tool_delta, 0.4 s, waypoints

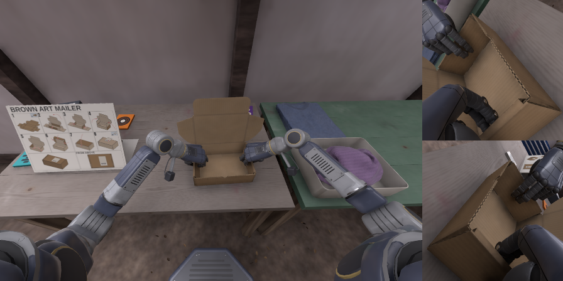R 169 579 389, -7 95 30, -99 -5 -9, 5, tips 15 34 124, 24 54 125, 6 55 124, -10 43 56, -22 42 51. L -66 570 370, -9 96 28, -99 -7 -10, 14, tips 14 -31 122, 23 -59 123, 6 -60 122, -10 -41 60, -21 -40 54. Base. Head 0 48. Camera 622, 0 74 67, 100 0 0

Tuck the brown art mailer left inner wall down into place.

R502500505500501500495t503512497i498493498m500498500r500500500l500500500 L502500507497497500486t503484497i500504501m500504500r499499497l500498497 B500500500 E499500
